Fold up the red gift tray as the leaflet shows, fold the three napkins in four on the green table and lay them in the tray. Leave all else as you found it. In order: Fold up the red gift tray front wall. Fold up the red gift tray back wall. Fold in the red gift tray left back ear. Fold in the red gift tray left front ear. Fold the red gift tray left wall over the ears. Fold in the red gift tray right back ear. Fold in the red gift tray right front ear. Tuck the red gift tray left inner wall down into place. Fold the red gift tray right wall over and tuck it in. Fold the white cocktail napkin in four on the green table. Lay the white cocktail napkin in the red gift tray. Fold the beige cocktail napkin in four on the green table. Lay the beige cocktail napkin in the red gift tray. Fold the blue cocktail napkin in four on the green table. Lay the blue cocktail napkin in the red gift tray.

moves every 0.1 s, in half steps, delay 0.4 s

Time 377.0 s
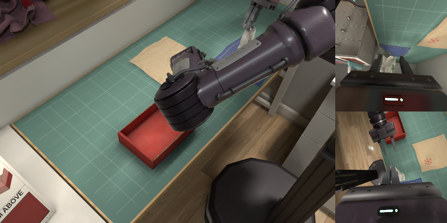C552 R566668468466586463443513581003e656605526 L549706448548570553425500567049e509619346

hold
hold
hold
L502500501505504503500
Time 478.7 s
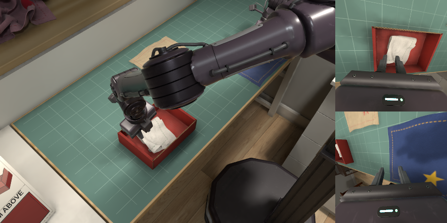C552 R589726504461585465554553566040e677629508 L484726400512598516566480573027e503603346

L522482501504500509500
L517488502503500506500
L511494501
hold
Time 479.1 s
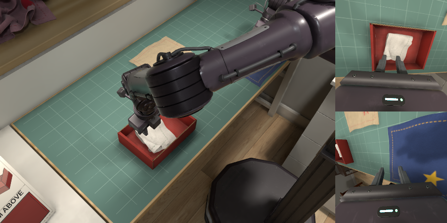C552 R589726504461585465554553566040e677629508 L489720400502598518567485573030e506599337

L503498499
hold
R501498498500500500497 L503498499
R496498500499506497500 L505500507500494500500
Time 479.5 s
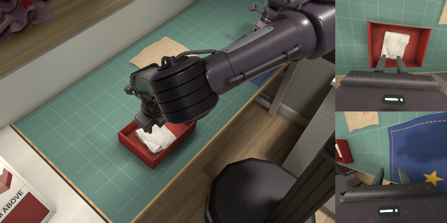C552 R589726504461585465554553566040e677629508 L491719401500598519567486573030e507598335

R487500502501512494500 L510500519501488498500
R478500507501516489500 L515500531500482496500
R471500507500522487500 L518500542500476496497
R469500506501524485495 L518500546500474496500
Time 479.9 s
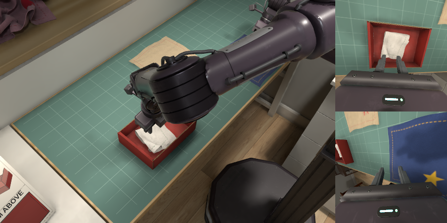C552 R588726504461585465555552565040e677629508 L492719401499598519567486573030e507598335

R472502505501524485492 L519498544500474496500
R472500505500524487500 L518498543500474496500
R472500505500526487500 L518500543500474496500
R472500505500526487500 L518500543500474496500
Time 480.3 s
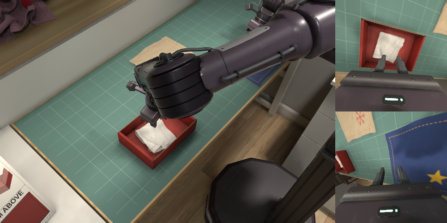C552 R582727506464589471570546555032e672633508 L495719410499598519552484584030e505601341

R470500505499524488495 L515500544500474496496
R471500503501524489500 L513500543500474496500e491512543
R472500505501526489500 L516500543500474496500
R473500504501526489500 L514500542499474497500
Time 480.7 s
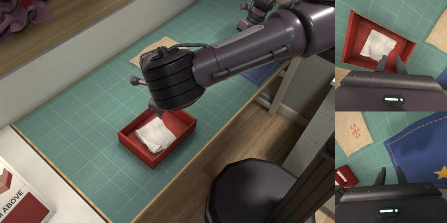C552 R575727507469593478584537540029e665636507 L499719420499598519533482593027e503604348

R471500503500526491496 L514500542499474497500
R472500501500526491500 L512500541499474497500
R472498501502526492500 L510502541499474497496
R472500501502526492500 L511504542496474498500
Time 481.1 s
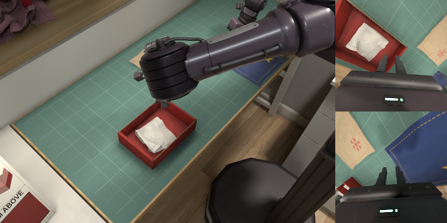C552 R569727508473595483592531524024e660639506 L501720429498598519515482597023e502606354

R471502503501528494496 L509504546496472498494
R468502501501530494500 L508506548498470499500
R468504501502534492500 L508510549498468499500
R466506500502536492500 L508514552497466496500
